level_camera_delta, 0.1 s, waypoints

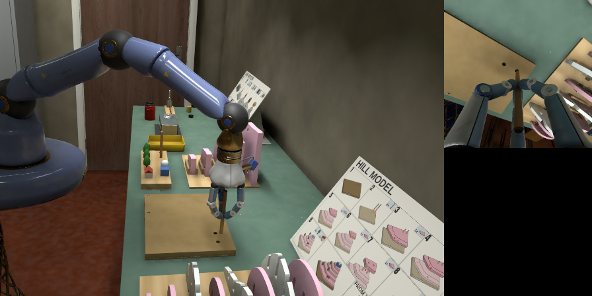R 50 509 847, 0 100 -1, 19 -1 -98, 5, tips 0 -11 146, 9 5 146, -9 5 146. Base. Camera 617, 3 36 93, 100 -9 0

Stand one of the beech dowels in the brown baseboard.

R498508499500500499495t500508496i490494494m510494494
